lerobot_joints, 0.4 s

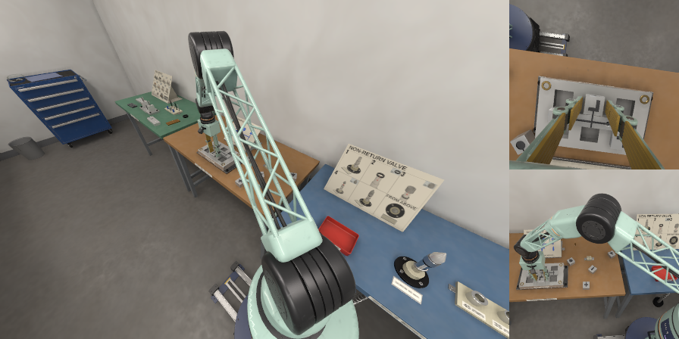R joints 24 59 75 0 46 66, 897 -387 77, 0 -1 -100, 100 0 0, 60. Torso joints 225. Camera 35 149 819, 49 -54 -69, -74 -67 0
{"j1.pos": 23.9, "j2.pos": 58.9, "j3.pos": 75.2, "j4.pos": -0.4, "j5.pos": 45.7, "j6.pos": 66.2, "grip.pos": 34, "t1.pos": 224.7}

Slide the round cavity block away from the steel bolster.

{"j1.pos": 24.0, "j2.pos": 58.2, "j3.pos": 75.4, "j4.pos": -0.3, "j5.pos": 46.5, "j6.pos": 66.0, "grip.pos": 39, "t1.pos": 224.7}
